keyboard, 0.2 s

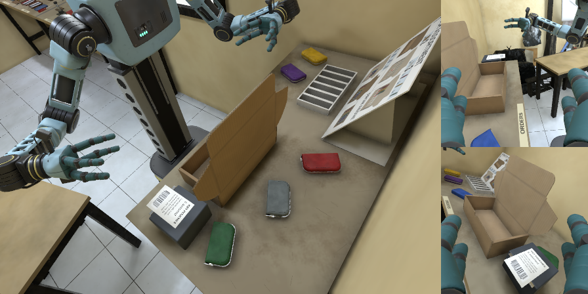R -348 430 353, 97 13 21, 25 -36 -90, 112, tips 19 -66 131, 19 66 131, -19 66 131, -19 -66 131. L 42 433 788, -66 7 -75, -75 9 66, 112, tips 19 66 131, 19 -66 131, -19 -66 131, -19 66 131. Base. Camera 659, -12 78 62, 99 16 0

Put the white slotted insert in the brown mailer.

R> r17 L> r17
